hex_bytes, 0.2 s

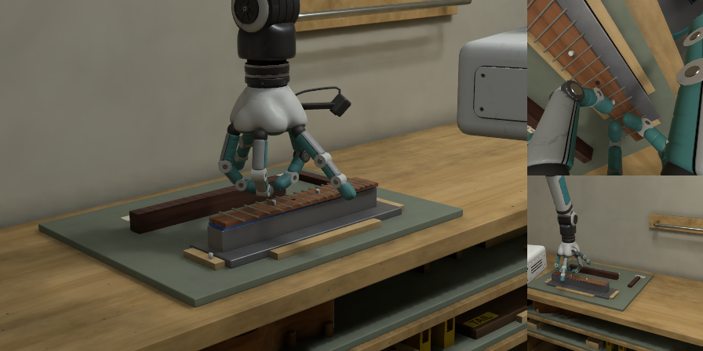R 1 332 1157, 0 100 0, -76 0 -65, 20, tips 0 -18 133, 113 -37 129, 11 15 132, -11 15 133, -113 -37 129. Base. Camera 415, -1 26 97, 100 2 0

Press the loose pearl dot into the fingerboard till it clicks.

7FE87086A800800800DE7800800800800800800800800800800800800800800800800800800
